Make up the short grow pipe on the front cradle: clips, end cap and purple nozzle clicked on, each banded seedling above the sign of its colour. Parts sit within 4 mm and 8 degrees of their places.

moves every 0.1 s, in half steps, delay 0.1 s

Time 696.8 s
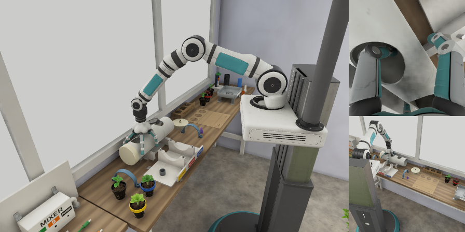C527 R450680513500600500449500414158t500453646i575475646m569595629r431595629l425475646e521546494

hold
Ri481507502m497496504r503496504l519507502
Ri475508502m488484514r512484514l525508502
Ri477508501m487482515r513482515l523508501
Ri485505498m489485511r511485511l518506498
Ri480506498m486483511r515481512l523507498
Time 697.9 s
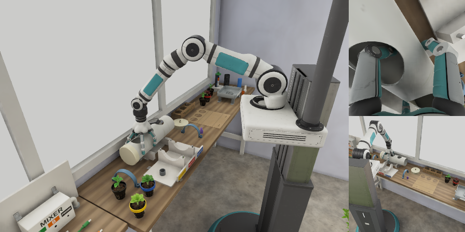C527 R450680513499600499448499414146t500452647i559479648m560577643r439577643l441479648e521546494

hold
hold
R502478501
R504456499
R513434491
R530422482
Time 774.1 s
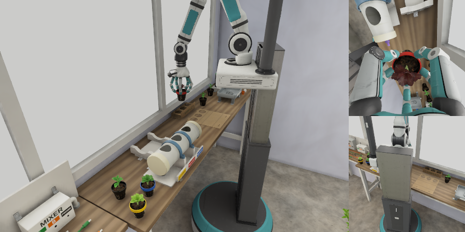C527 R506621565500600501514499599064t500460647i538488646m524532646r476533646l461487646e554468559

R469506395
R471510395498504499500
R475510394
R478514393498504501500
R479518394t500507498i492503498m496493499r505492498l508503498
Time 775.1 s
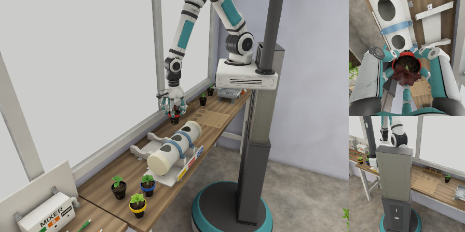C527 R496633506500600501520499598064t500460647i538488647m524532647r476533647l461487646e538480528

R513562456498502501500
R510550480
R504532495
R501514502
hold
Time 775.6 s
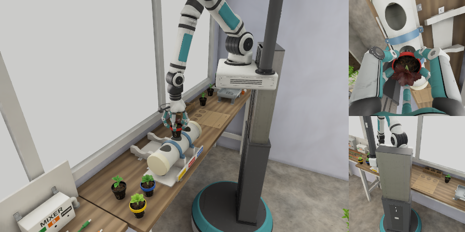C527 R497645500500600500521500598064t500460647i538488647m524532647r476533647l461487646e532488520

hold
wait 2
R503500503
R503500505
R503498505
hold
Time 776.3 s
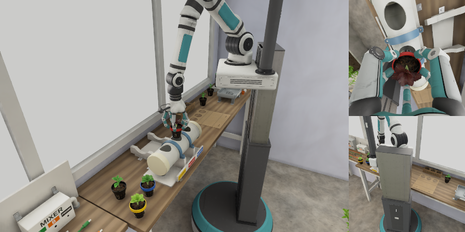C527 R497645500500600500521500598064t500460647i538488647m524532647r476533647l461487646e531488521

hold
hold
R501518502500502500500
R499540502m495493497
R499548502
R501542502
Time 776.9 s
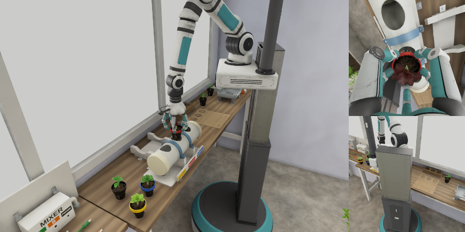C527 R497651500500600500522500598064t500460647i538488647m524532647r476533647l461487646e527494518

R503534503
R503526503
R504514501
hold
hold
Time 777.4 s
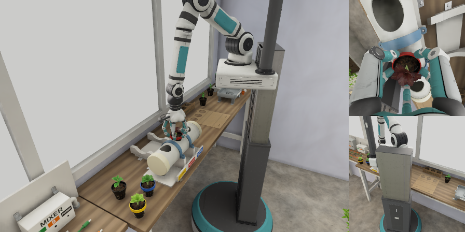C527 R497658500500600500522500598064t500460647i538488647m524532646r476533647l461487646e524498516

hold
R501498502t500504499i496501499m498497499r503496499l504502499
Rt500499500i499500500m500499500r500499500l501500500
Ri501500500m500501500r500501500l499500500
Rt500499500i501500500m500501500r499501500
Rt500499500i501500500m501501500l499500500
Rt500499500i501500500m501501500r499501500
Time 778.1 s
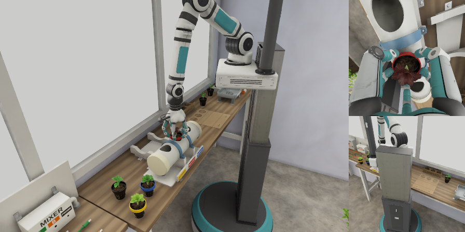C527 R497658500500600500522500598067t500458647i539487647m524533647r475534647l460487647e524498516

Rt500495500i505498500m503504500r497504500l496498500
Rt500493500i508497500m504506500r496506500l492498500
Rl494498500
hold
Rm501502500
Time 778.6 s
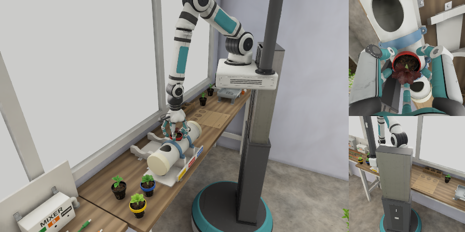C527 R497658500500600500522500598082t500451647i547485647m529539647r471540647l453485647e524498516

Rt500499500
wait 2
R502476501t500502499i497501499m498498499r502497499l502501499
R502452501t500506499i492503499m495493499r505493498l507503499
R504432501t500501500i498501500m499498500r502498500l502501500
R498426499i501500501m501501501r499501501l499500501
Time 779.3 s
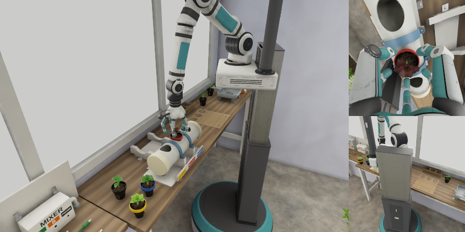C527 R497650500500600500522500598074t500454646i543486646m526536646r474536646l457486646e528492519

R470436489500502500500r498503501l497499501
R438458477500504500500i502499500
R417490469501506498500
R410514467501506498500
R412530467500504500500
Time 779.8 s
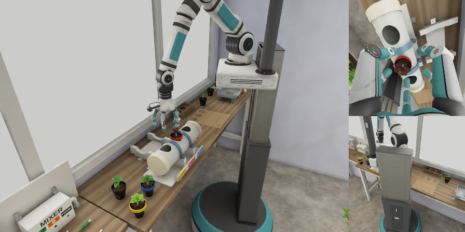C527 R480642494501600500526500597079t500452647i546485647m528539647r472539647l455486647e527493520

R417536469499504502500
R430538475
R447534482499502502500
R466526488499502502500
R481518492
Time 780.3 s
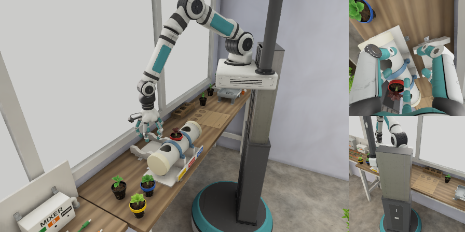C527 R464651487501600500528500596079t500452647i546485647m528539647r472539647l455486647e518506517

R494508498
hold
R502498501
hold
B500501500
B498504500
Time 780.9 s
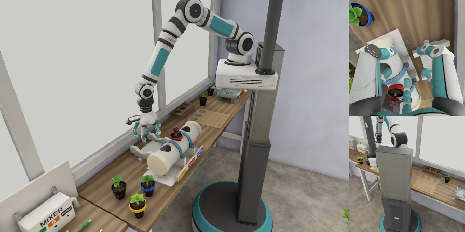C527 R462654487500600500528500596079t500452647i546485647m528539647r472539647l455486647e516509516

B495509500
B492515500
B489522500
B486528500
B484532500
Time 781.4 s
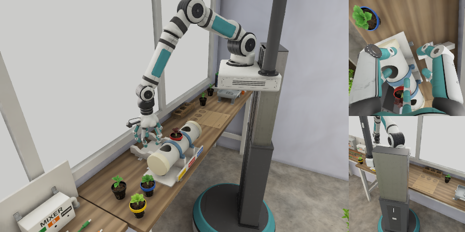C527 R464654476500600500528500596079t500452647i546485647m528539647r472539647l455486647e519509505

B482536500
B480540500
B479542500
B479543500
B478544500
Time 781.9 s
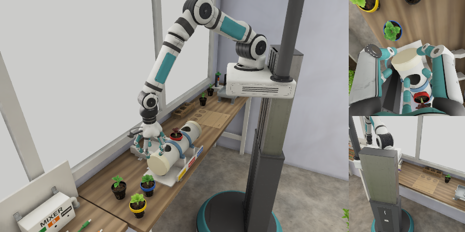C527 R469654455500600500528500596079t500452647i546485647m528539647r472539647l455486647e523509487

B478544500
B479542500
B480540500
B482537499
B484533499
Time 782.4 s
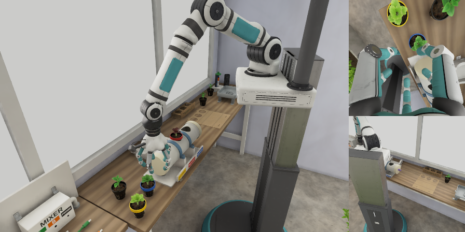C527 R476654429500600500529500596079t500452647i546485647m528539647r472539647l455486647e530509458

B486527500
B489522500
B492516500
B495510500
hold
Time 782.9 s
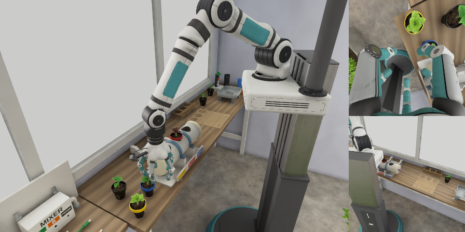C527 R478654417500600500529500596079t500452647i546485647m528539647r472539647l455486647e533509447

hold
R499498502
R485500495
R467504486500502500500
R446514480
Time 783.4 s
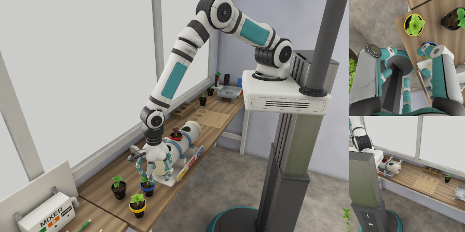C527 R474654416500600500529500596079t500452647i546485647m528539647r472539647l455486647e531512446

R432526476500504500500
R428538476
R433548480499504502500
R454552486
R477548493499502502500
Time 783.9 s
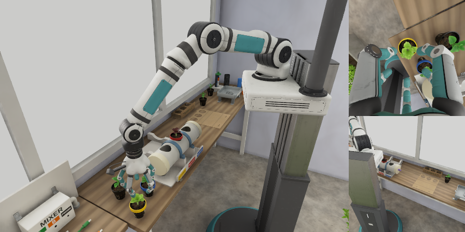C527 R458664410501600500532499595079t500452647i546485647m528539647r472539647l455486647e525529444

R492536498
R500522500
R502510501
hold
hold
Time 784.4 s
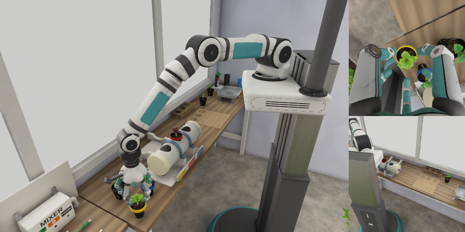C527 R455672409500600500532500595080t500452647i546485647m528539647r472539647l455486647e523540443

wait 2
R504516501
R502538499
R502550499
R502550501
R503540503
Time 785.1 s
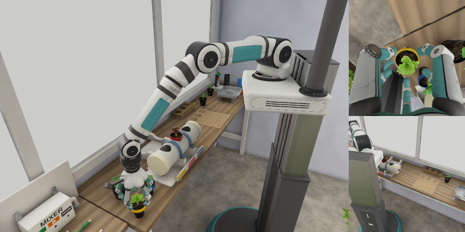C527 R455679409500600500532500595080t500452647i546485647m528539647r472539647l455486647e523547443

R503524503
R504510501
hold
hold
hold
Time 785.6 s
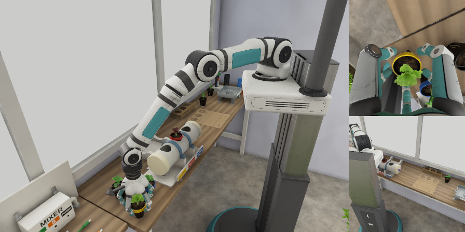C527 R456685409500600500532500595079t500452647i546485647m528539647r472539647l455486647e523553443

hold
Rt500502500i498501500m499498500r501498500l502500500
Rt500505500i495502500m497495500r503495500l505501500
Rt500508500i492503500m495493500r505493500l509503500
Rt500510500i490503500m496495500r504495500l505502500
Rt500505500i495502500m496495500r504495500l505502500
Rt500500499i499500499m499498499r501498499l502501499
Rt500503499i495501498m496494498r505494498l507502498
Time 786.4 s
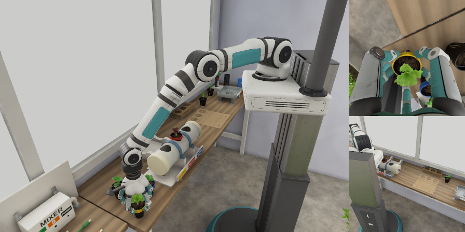C527 R456685409500600500532500595065t500459647i539488647m524533647r476533647l461488647e523553443

Rt500507498i490503497m493491496r507491496l511503497
Rl510503497
hold
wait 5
R504470501
R503444503500502500500
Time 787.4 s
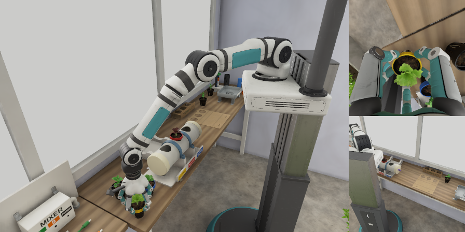C527 R456685409500600500532500595063t500460646i538487646m524532646r477532646l462488646e523551443

R505416510500504500500
R512406522500506500500
R519402541500506500500
R527412562500506500500
R533424577500508500500
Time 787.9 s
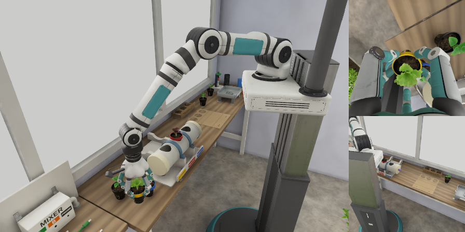C527 R458665413499600500536500593063t500460646i538487646m524532646r477532646l462488646e524531446

R537434586500508500500m494493498r505492498
R538444591501508498500
R539450593501506498500
R541456594500506500500
R542460596500506500500
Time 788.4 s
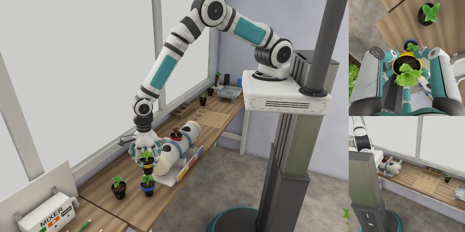C527 R467648436499600499542501591063t500460646i538488646m524532647r476532647l462488646e529507458

R544464599501508498500
R543468600501508498500
R543476600500506500500
R544486599500506500500
R538506584502506501500
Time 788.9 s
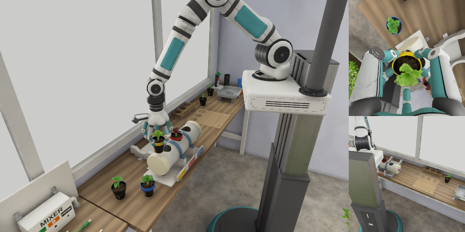C527 R479639465499600499548502587063t500460646i538488646m523532647r476532647l462488646e537491475

R529522565502506501500
R516528536
R507526512
R502516501
R502502501
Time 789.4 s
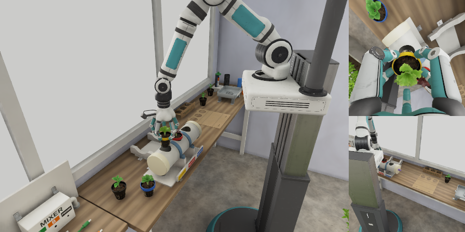C527 R483645476499600499551501586063t500460646i538488646m523532647r476532647l462488646e534494480

hold
hold
R501514502501500498500
R500530500
R500538500
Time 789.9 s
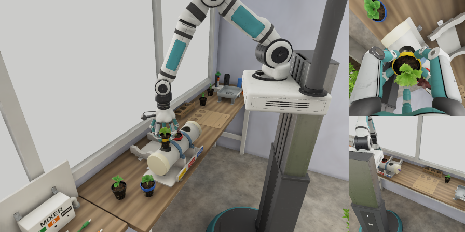C527 R483647477499600500551501586063t500460646i538488646m523532647r476532647l462488646e533495480

R500536500
R503532503500500500500
R506530502
R504524501
R502518501
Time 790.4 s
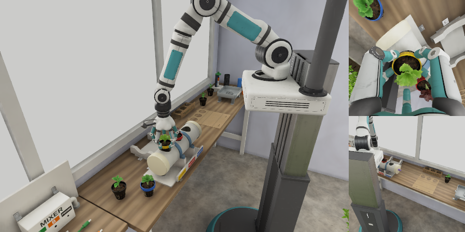C527 R483657476501600500551500586063t500460646i538488646m523532647r476532647l462488646e527503479

hold
hold
hold
hold
R501498502t500505498i493502498m496494498r504494498l507502498
Rt500502499i498501499m499498499r501498499l502501499
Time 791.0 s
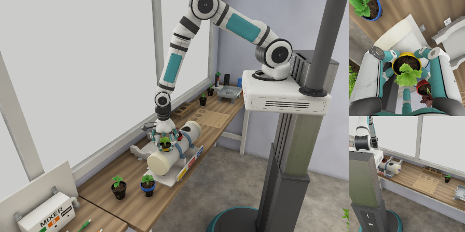C527 R483659476500600500551500586063t500460646i538488646m523532647r476532647l462488646e527504479

Rt500499500i501500500m500501500r500501500l499500500
Rm500501500
Rt500499500i501500500m500501500r500501500
Rt500499500m501501500r499501500l499500500
Rt500497500i503499500m502502500r498502500l497499500
Rt500494500i506498500m504505500r496505500l493498500
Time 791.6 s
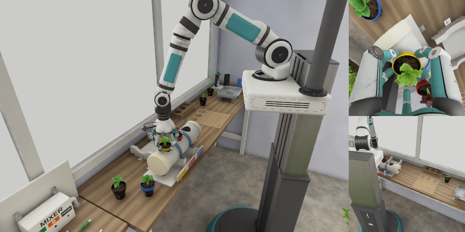C527 R483659476500600500551500586069t500457646i540487646m525534647r475534647l460487647e527504479

Rt500493500i507498500m504506500r496506500l493497500
Ri505498500l495498500
hold
hold
Rl499500500
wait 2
R504474501t500502500i498501500m498498500r502498500l503501500
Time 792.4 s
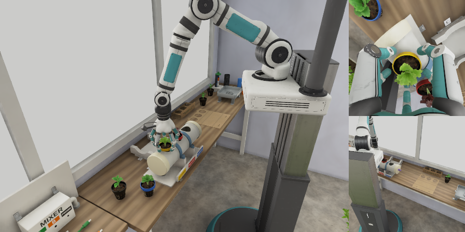C527 R483659476500600500551500586083t500451646i547485647m529540647r471540647l453485647e527504479

R504448501t500505500i493502499m495493499r505493499l508503499
R502426501500498500500t500501500i498501500m499498500r501498500l502501500
R500420494500494500500i501500500m501501500r499501500l499500500
R482436463500482500500
R464466431500470500500
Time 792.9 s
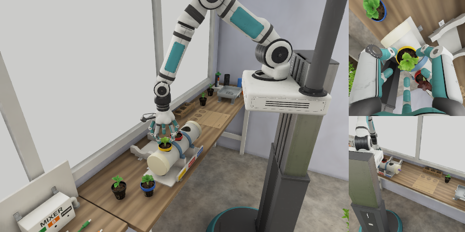C527 R482644475500600500548500588078t500452647i544486646m527538647r473538647l456486646e535493478

R455504412500464500500
R454530409500464500500
R457548414498464499500
R461556420498464501500
R466566425499466502500
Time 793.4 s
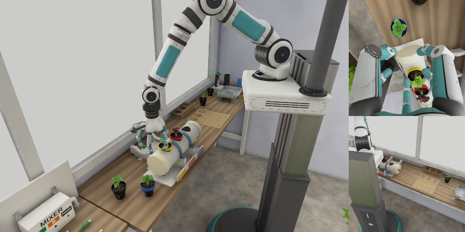C527 R471647454501600500520500598080t500452647i545485646m528539647r472539647l455486646e530502467

R468572432499468502500
R475574451498472501500
R486570471498478501500
R495552488
R501532498
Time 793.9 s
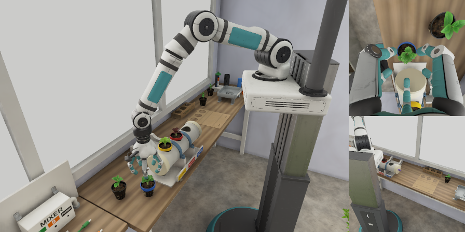C527 R463669437501600500492500600080t500452647i545485646m528539647r472539647l455486646e521525457

R503512503499500502500
R503502503
hold
hold
R503518503
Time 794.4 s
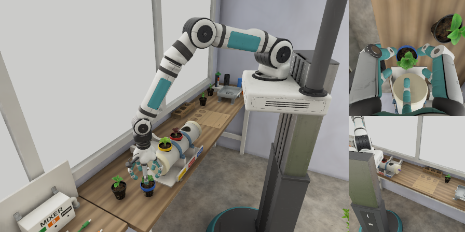C527 R463671437500600500491500600080t500452647i545485646m528539647r472539647l455486646e521526457

R503540503
R503552503
R502550501
R502540501
R504524501
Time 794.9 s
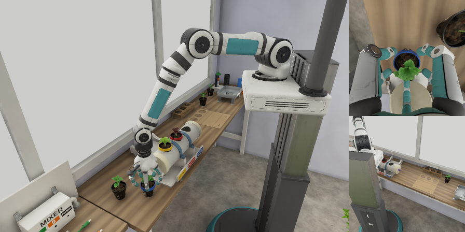C527 R463684437500600500492500600080t500452647i545485646m528539647r472539647l455486646e519537456

R503510503
hold
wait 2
Rt500503500i497501500m498497500r502497500l503501500
Rt500507500i494502500m496494500r504494500l506502500
Rt500510500i491503500m494492500r506492500l509503500
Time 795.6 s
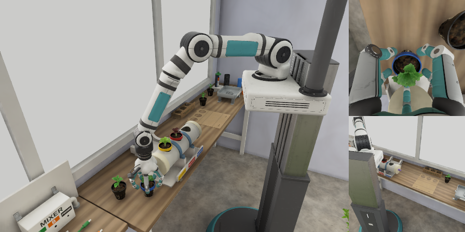C527 R463685438500600500491500600074t500455647i543486646m527537647r473536647l457486646e519538456

Rt500502500i498501500m498498500r502498500l502501500
Rt500505498i493502498m496494498r505494498l507502498
R502498501t500506498i491503497m494492497r506492497l509503497
hold
hold
hold
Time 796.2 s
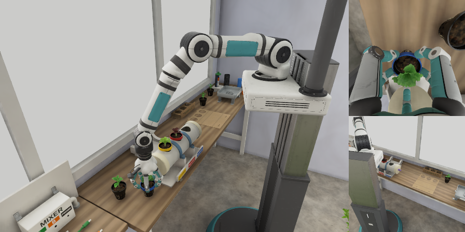C527 R463686437500600500491500600064t500460646i538488646m524532646r477532646l462488646e519539456

R501472502
R501444502
R503418503
R507404504
R507394511
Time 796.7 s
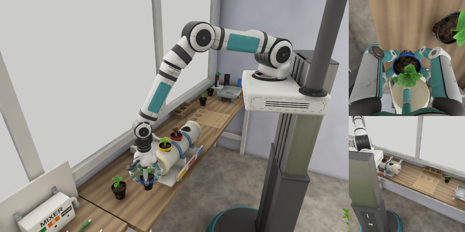C527 R463670438499600500491500600064t500460646i538488646m524532646r477532646l462488646e521525457

R509392517
R517394528
R524400538
R532410553
R538420568
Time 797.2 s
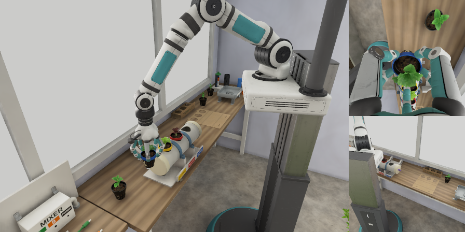C527 R468643446499600500491500600064t500460646i538488646m524532646r477532646l462488646e531501464

R544434578
R548444583
R551456588
R552466591
R554474593
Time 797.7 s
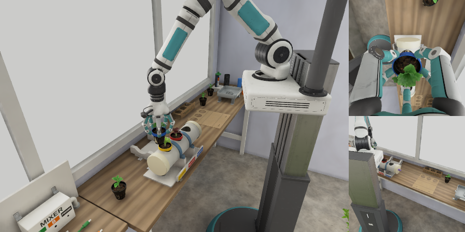C527 R480629469499600499491501600064t500460646i538488646m524532646r477532646l462488646e542486476

R555480596
R557486596
R557492596
R555500596
R555506596
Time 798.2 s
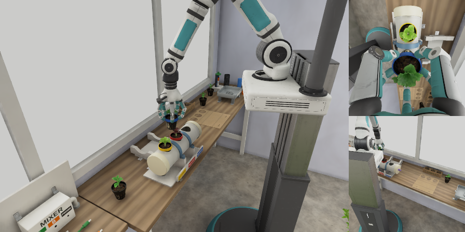C527 R493627492500600499491501600064t500460646i538488646m524532646r477532646l462488646e550479486

R555512596
R553518595
R552532591
R549544581500498500500
R536556561
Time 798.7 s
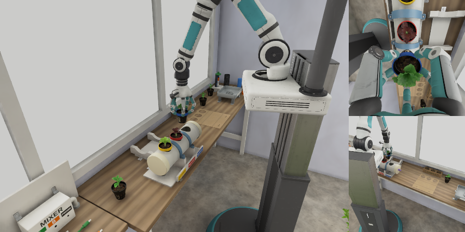C527 R508634519500600499491501600064t500460646i538488646m524532646r477532646l462488646e552481503

R522560538
R511548518
R507532504
R504514499
hold
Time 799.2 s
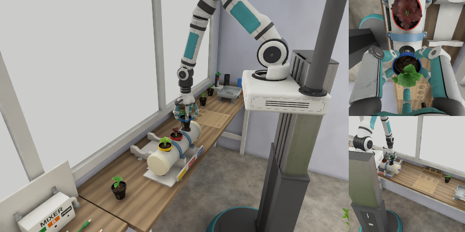C527 R511646524500600499491501600064t500460646i538488646m524532646r477532646l462488646e545488509

hold
hold
hold
R502500501
hold
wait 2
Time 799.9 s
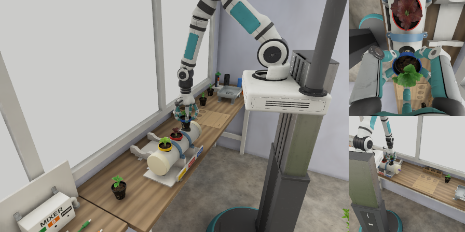C527 R511646524500600499491501600064t500460646i538488646m524532646r477532646l462488646e545488509

R501520498
R501542496
R501550498
R502544501500502500500
R504536501
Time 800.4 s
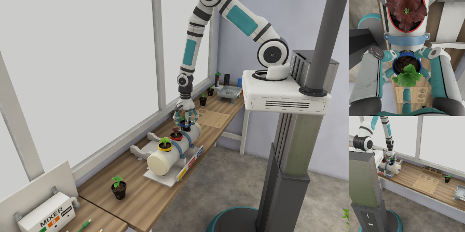C527 R511656524500600499491501600064t500460646i538488646m524532646r477532646l462488646e539496512

R504528499502500501500
R502514499
R502502501500500500500
R502498501
hold
